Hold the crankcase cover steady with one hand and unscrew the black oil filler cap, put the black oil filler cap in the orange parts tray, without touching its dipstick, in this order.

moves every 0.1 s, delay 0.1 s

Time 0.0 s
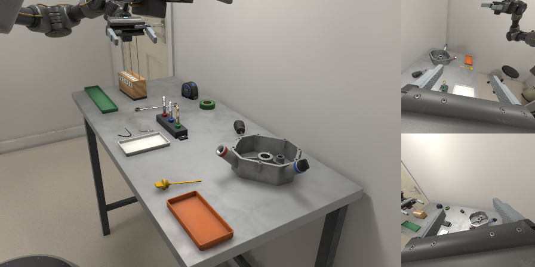C527 R496512396556523580582497443110e431543311 L450553511543527414411496454110e360551588

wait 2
Re505505504
Re510508508
Re511510509
R500500500e511508509
Re512508510
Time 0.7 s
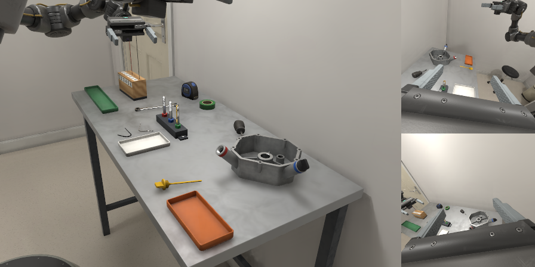C527 R496512396556523580582497443110e435546314 L450554511543527414411496454110e360551588

Re513507511
Re513507511
Re513507512
R500501501500500501460e512506511
R500504506502501503460e504505505
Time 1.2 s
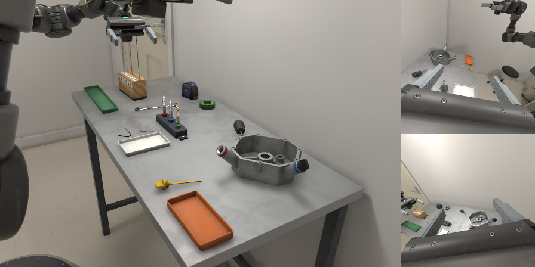C527 R496512396556523580582497443110e441549318 L450554511543527414411496454110e360551588

R501510511503501506460e496501497
R501515516504502509460e493499494
R501518521506502512460e493499494
R502522525507502515460
R503525527507501517460
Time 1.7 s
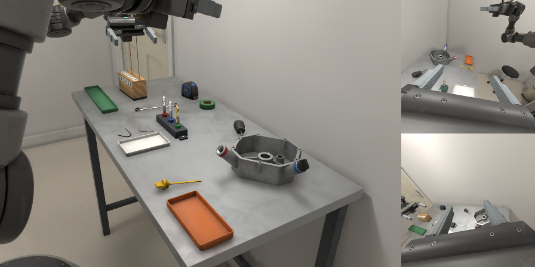C527 R496518402555525580580511441065e440550318 L450553511543527414411496454110e360551588

R504527529507501518470
R504527530507500518500
R504527530506499518500
R504528530505498518500
R505529530503498518500
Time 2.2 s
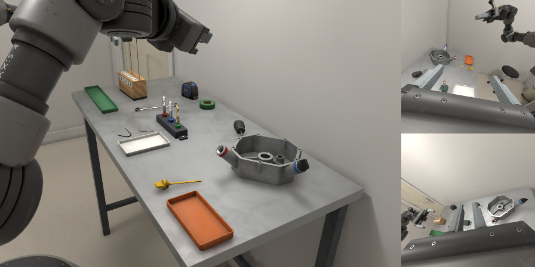C527 R499533419545532583570545444020e443547320 L450554511543527414411496454110e361551588

R506530530502497518500e520500518
R507531531500496518500
R507532532498495518500
R508533531495494517500
R509534531492494517500
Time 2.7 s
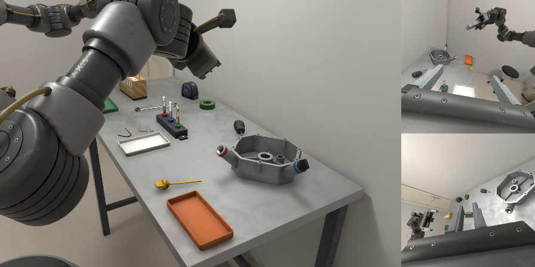C527 R502549434527544586555566449020e456551334 L450554511543527414411496454110e360551588

R510534531489494515500e531495542
R511533530487494512500e529483539
R512533526485495509500e527478539
R513534524483496507500e526476543
R515532522481498504500e523473544
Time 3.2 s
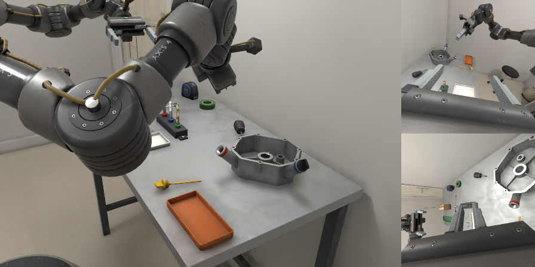C527 R508565448507563577545567441020e469546351 L450554511543527414411496454110e360551588

R516530520481499501500e519474544
R516528518481500498500e516474544
R516526515481501496500e513473543
R517524513481502494500e510473543
R517522512482503492500e507475541
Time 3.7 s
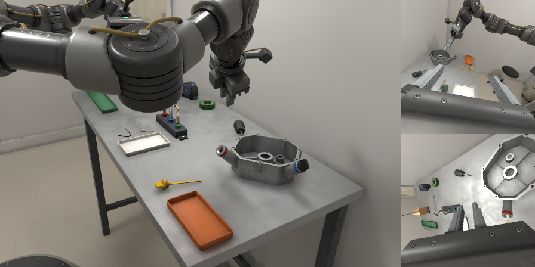C527 R516581459504585553545546423020e479533374 L450554511543527414411496454110e360551588

R516520511484504491500e504481538 Le500500500
R516518510486505491500e502487536
R514515508488505491500e500491532
R512513506490504491500e499496528
R509511505492504492500e499502522
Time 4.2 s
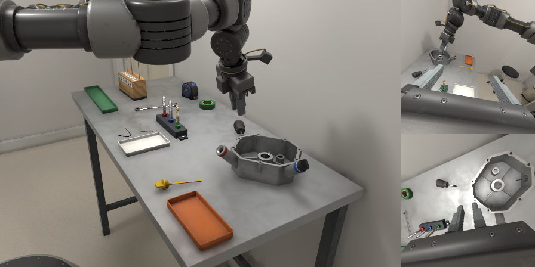C527 R525591464521594525544514411020e481523396 L450554511543527414411496454110e360551588

R508509504493504494500
R507507503494503495500
R505505503496502496500
R502502502498501497500
hold
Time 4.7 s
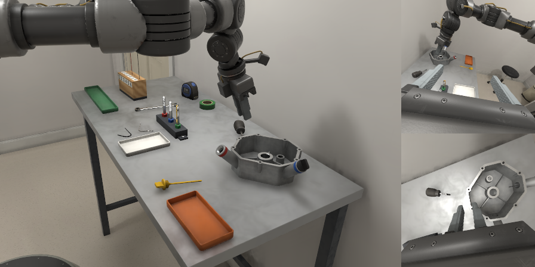C527 R529595466531594514539501408020e480524403 L450554511543527414411496454110e360551588

hold
R503509501
R507519503
R509528505
R510532505
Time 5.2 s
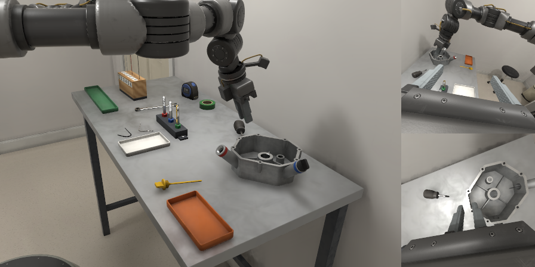C527 R531600467532594513539500408020e480527406 L450553511543527414411496454110e360551588

R507533503
R504530501
R501526500
R500522500
R500516500
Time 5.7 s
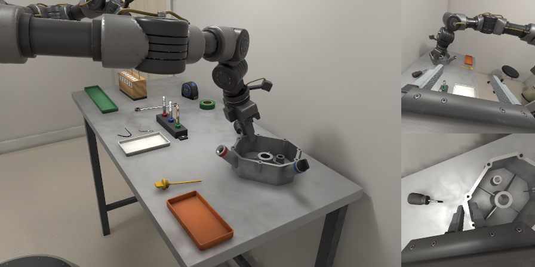C527 R534616468531594513539500408020e478536410 L450554511543527414411496454110e360551588

R500512500
R500506500
hold
hold
hold
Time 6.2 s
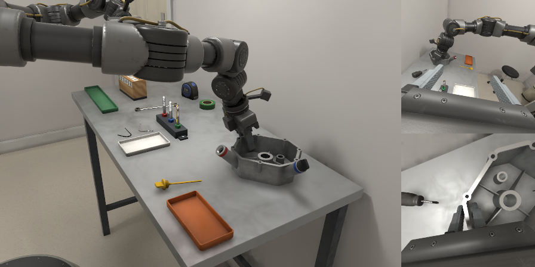C527 R534620468532594514539500408020e478538410 L450554511543527414411496454110e360551588

R500500500500500500480
hold
hold
hold
hold
hold
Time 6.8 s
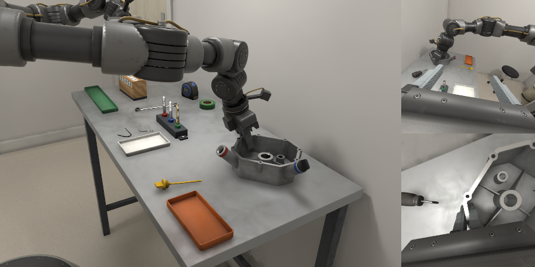C527 R534620468532594513539500408007e478538410 L450554511543527414411496454110e360551588

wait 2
R500492500 L500500498501500500460
R500483500 L500501496501500501460
R500470500 L500501494501500501460
R498461500499501500500 L499501493501501502460
R495457496498507500500 L498501493502501502460
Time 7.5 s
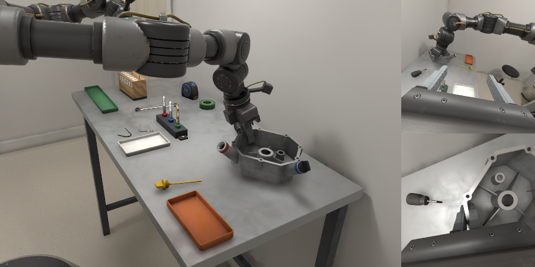C527 R534613468531594515539502408007e479535409 L450554510543529414411496454084e361551588

R493459493498512500500 L499501493502500501460
R492473491498516500500e501481502 L499501492502500501463
R491486490498518500500e499485505 L499502491503500502500e504501498
R490495490497518500500e499487508 L500502491503500502500e507496498
R490496490497518500500e498485510 L500502491503500502500e508494497
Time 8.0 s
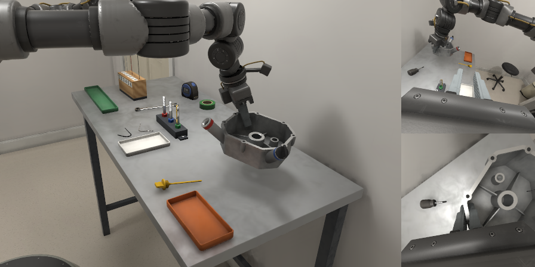C527 R530600464531595506510502401007e479525408 L450555505541534416411495454026e365549586

R488497489497519501500e498486511 L499503490503501502500
R489496489497519501500e497485511 L498503490503501503500
R488498489497519501500e496483512 L498504490504500503500
R489498489496518501500e496486514 L499505490504500503500
R489495490497518502500e496484514 L499502490504500502500
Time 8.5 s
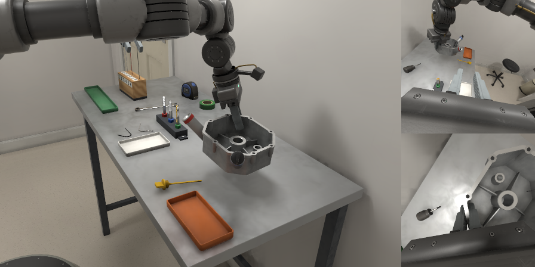C527 R524600458529596494475501403007e479518411 L450558500539541418411493455026e370547584

R488496490497518502500e495484514 L498504489505500502500
R487497488497518502500e495486514 L497506489505499502500
R488496490497518502500e495487515 L499504490505499502500
R488496490497519502500e495488515 L498504490505500502500
R487497490497519502500e495489514 L498505491505500502500
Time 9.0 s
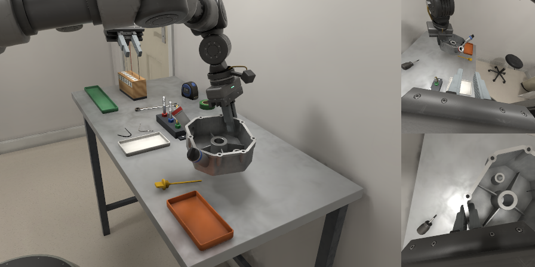C527 R520600454523596485446500416007e477513414 L450560495538549421412494454026e374545582

R487497489497519503500e496493512 L498505492505499502500
R488497490497518503500e496494510 L498504492505499502500
R488497490498518503500e497495509 L498504493504499502500
R487497491498518503500e497495507 L498505493504500502500
R487497490498519503500e498497507 L498505494504500501500
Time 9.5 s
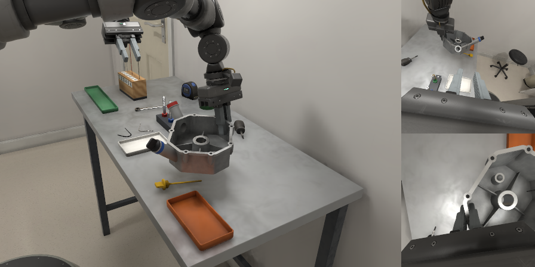C527 R513600449513597478418497442007e476508416 L449563491536557427412494452026e379542579

R487497491498518503500e498497506 L498504495504499501500
R487497490498518503500e498495505 L498504496504499501500
R486496491498518504500e499498504 L498504496504499501500
R487497491498519504500e500501500 L497504496504499501500
R487498491499519504500e500499501 L498503496504499501500
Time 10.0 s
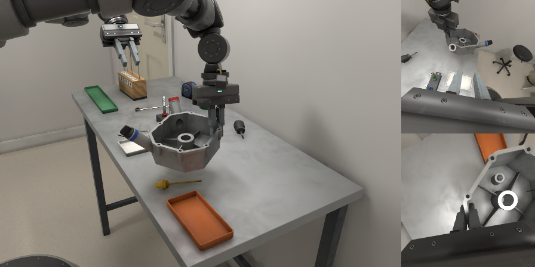C527 R507600444502597474404495474007e476507416 L449565488536563431413496450026e382539577

R487499491499519504500e500498499 L498503497504499501500
R487498491499518504500e501500498 L498503497504499500500
R486499491499518504500e502502495 L498503497503499500500
R486499491499519503500e501497495 L498503497503500501500
R487499492499519504500e501498493 L498503498503500501500
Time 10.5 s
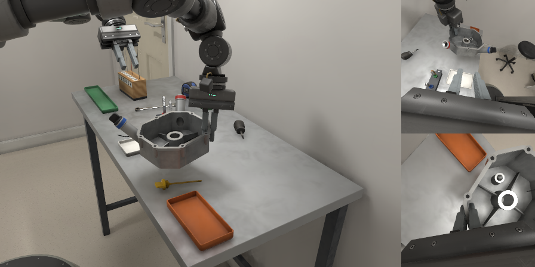C527 R502601440491596475400492505007e477507413 L448567487537567436414498449026e384538576

R487499492500518504500e503502490 L499502499503499500500
R487499493500518504500e504506486 L499502499503499500500
R487499492500519504500e503502486 L498502499503499500500
R487500492500519504500e502499486 L498502499
R488499492501519504500e502498485 L498502499502499500500
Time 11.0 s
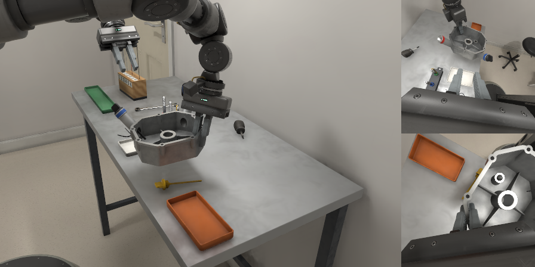C527 R496602436480596479410490543007e478507405 L448568486537571440415500448026e386536574

R487499493501518504500e503503482 L498502499502500500500
R488498493501519504500e503505479 L499501499502500500500
R488499493501517504500e503507479 L499501499502499500500
R489499494501516504500e502505480 L499501500502499500500
R491499495501514503500e501503481 L499501500502499500500
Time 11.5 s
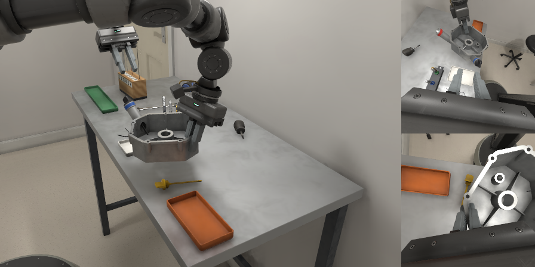C527 R490603432471595487429488570007e479510395 L448569486538573443415502447026e387534573

R492498496502513503500e501505481 L499501500
R493497497502511502500e501505482 L499501500501500500500
R494498497502509502500e500502487 L499500500501500500500
R495499498502506503500 L499500499501500500500
R496497499502505503500 L498500500501500500500
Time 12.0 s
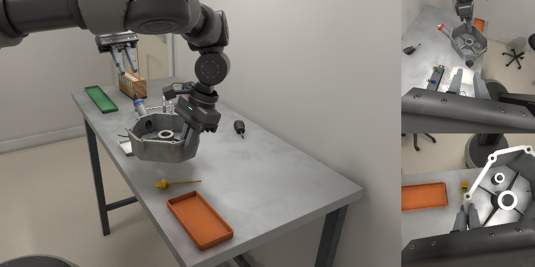C527 R487604430468595492443488581007e480511389 L448570486538574444416503446026e388534573

R497497500503503502500
R498497500503501502500 L499500500
hold
hold
hold
hold
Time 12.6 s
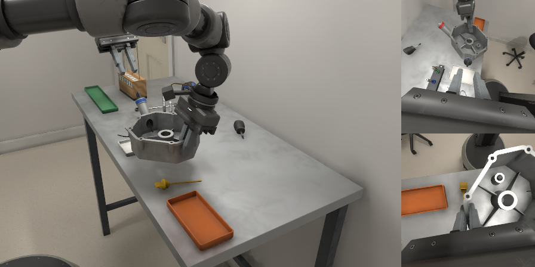C527 R487604430467594494446486583007e480512386 L448570486538574445416503447026e388534572

R498497501503500502500 L498499500
hold
R498497501
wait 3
L503507494
L507514488501500500500
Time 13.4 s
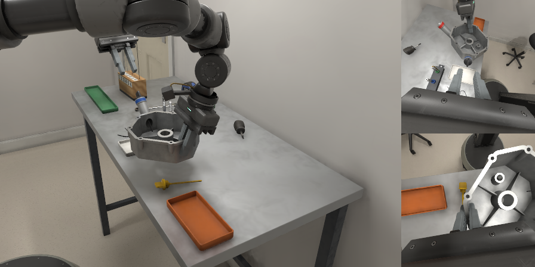C527 R486604430466594495446485583007e480512386 L447570486538574445416503447026e389534572

L511520483
L512521482
L511520483
L508517486
L506512491
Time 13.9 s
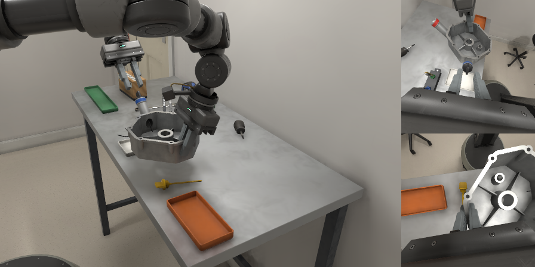C527 R486604430466594495446485583007e480512386 L453580477537575446415503447026e395541564

L504509493
L502505497501499500500
hold
L499499500
hold
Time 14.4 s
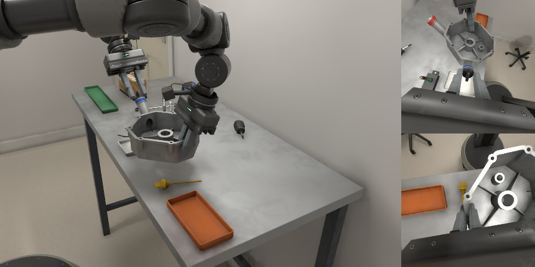C527 R486604430466594495446485583007e480512386 L455584475538576446416504446026e396542562

hold
hold
L499499500500500500474
hold
hold
hold
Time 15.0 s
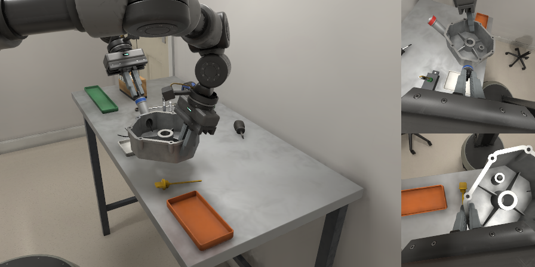C527 R486604430466594495446485583007e480512386 L455584475538576446416504446005e396542562

hold
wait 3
L499500500491483512500
L499500500482466524500
L500500500478456530500
L500499500478456531500
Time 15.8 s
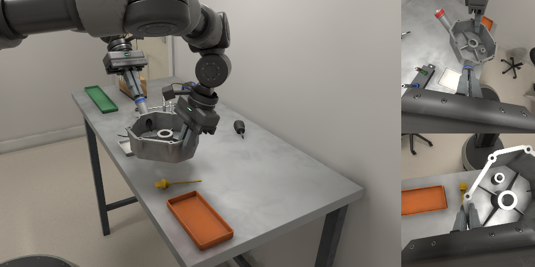C527 R486604430466594494446485583007e480512387 L455584475537575446438477425004e396545561

L499499500478456531500
R499497500502501501500 L499499499478457530500
L499500500478457530500e499498502
L499499500478457530500
L499499500478456531500e500497501
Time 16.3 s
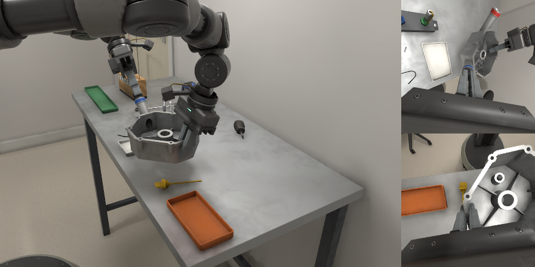C527 R486604430467594495446485583007e480512386 L455584475538575446527435429004e396547561

L499499499478457531500e500498501
L499499500478457531500
L499499500479457530500e501500499
L499500500478457531500e501498499
L499500500478456531500
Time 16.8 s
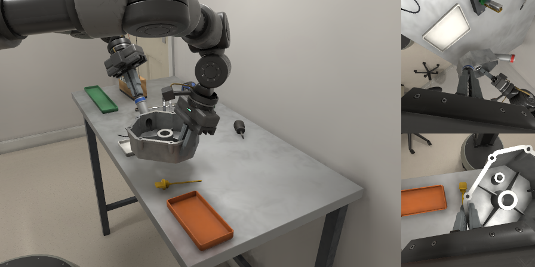C527 R486604430466594496446484583007e480512385 L455583475538575446590456502004e396547561

L499500500478456531500e501499499
L499500499479457531500e501495501
L500499500478457531500
R499496501 L500499500478457531500e501501498
L499500500478457531500e501498499
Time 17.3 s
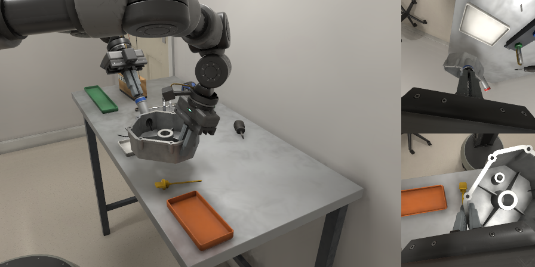C527 R486604430466594496447485583007e480512386 L455583475538575446571514569004e395547561

L499500499478457531500
L499500499478457531500
L499500499479459530500
R499497501 L500500500487474519500
L500500500495491507500
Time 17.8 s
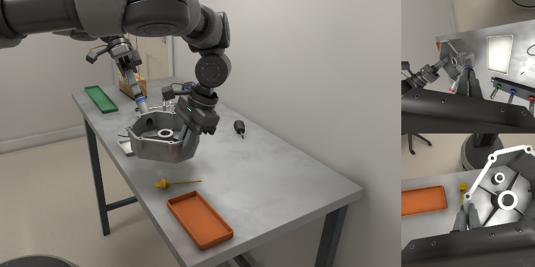C527 R486604430466594495447485583007e480512386 L455583475538575446487562577004e396550560

hold
hold
L499499499500500500528
hold
hold
hold
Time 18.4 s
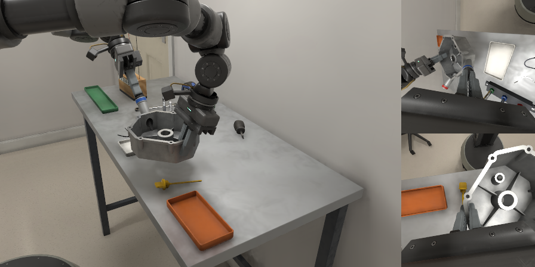C527 R486604430466594495447485583007e480512386 L455583475538575446477564573017e396550559

hold
hold
hold
L499500500
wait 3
L499499500509517488500
L499499500518535475500
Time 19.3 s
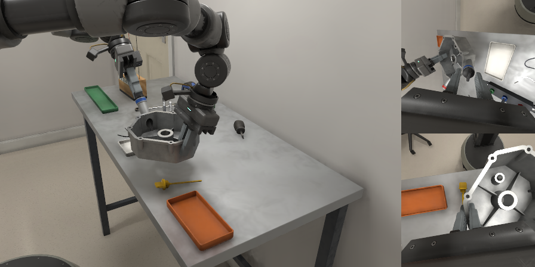C527 R486604430467594495447485583007e480512386 L455583475538575446479564574032e396550559

L499499500522544469500
L499499500522544469500e499487507
L499499500522544469500
L499500500523544468500
L499500500522544468500
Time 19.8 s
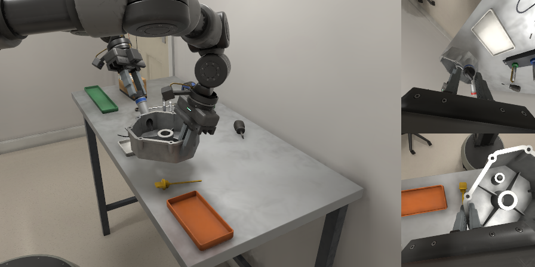C527 R486604430467594495447485583007e480512386 L455583475537575446566519572032e396544562

L499499501522544469500
L499499501523544469500
L499499500523544469500
L499499499522544468500
L499499500522544468500e499486504
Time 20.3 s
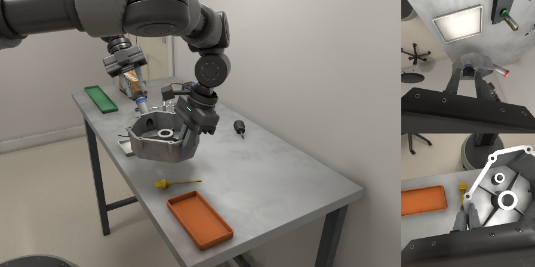C527 R486604430467594495447485583007e480512386 L455583475537576446592461508032e396539563

L499500500522543469500
L499500500523544469500
L499500500522544469500
L499499500522544469500
L499499501522544469500
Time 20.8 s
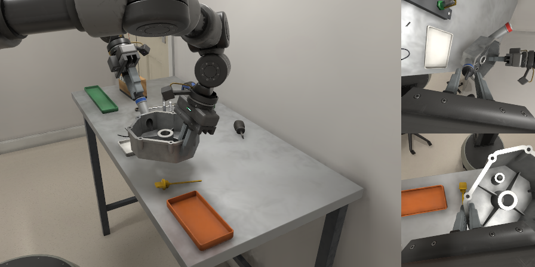C527 R486604430467594495447485583007e480512386 L455583475538575446523436427032e396531565

L499499500522544468500
L499499500522544468500
L499499500522544469500e501484501
L500499500523544469500
L500500500522543469500
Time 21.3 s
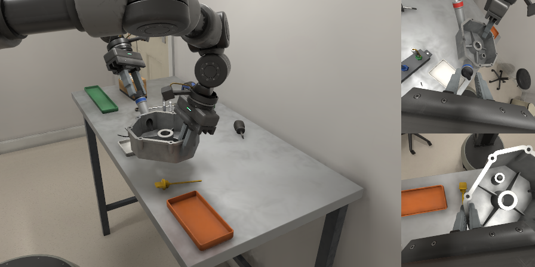C527 R486604430467594495447485583007e480512386 L455583475537575446433481428032e396524565

L499500500522544469500
L499499501522544469500
L499499500522544469500
L499499500522544468500
L499500500522544468500e501484496
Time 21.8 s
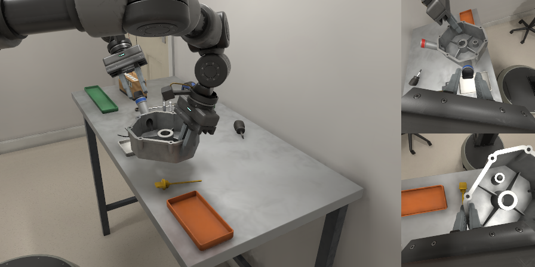C527 R486604430467594495447485583007e480512386 L455583475538575446409540492032e396519564

L499500500521542470500
L499499500516532478500
L499499500511520486500
L499499500508515489500
L499500499507514490500e502480492
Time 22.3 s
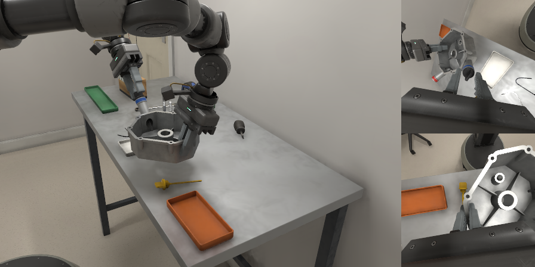C527 R486604430467594495447485583007e480512386 L455583475538575446453566559032e396512563

L499500498507514490500e504448476
L499500498507513490500e507426455
L499498501505509493500e504442459
L499498502502504497500
hold
